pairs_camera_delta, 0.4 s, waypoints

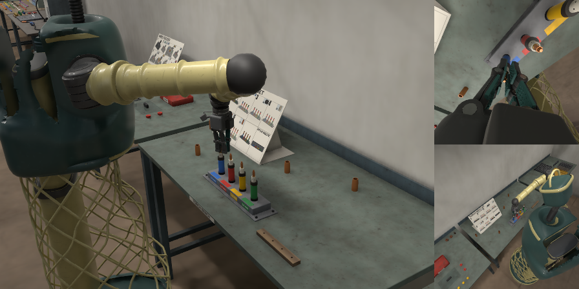R 22 12 1849, 5 90 43, -55 38 -74, 8. Base. Camera 957, -5 -90 -43

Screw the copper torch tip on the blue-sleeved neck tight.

position x=-4 y=+1 z=-3 rotation rx=+1.6 ry=+26.5 rz=+12.5 grip=-8 | base forward=+0 left=+0 turn_left=-0.1
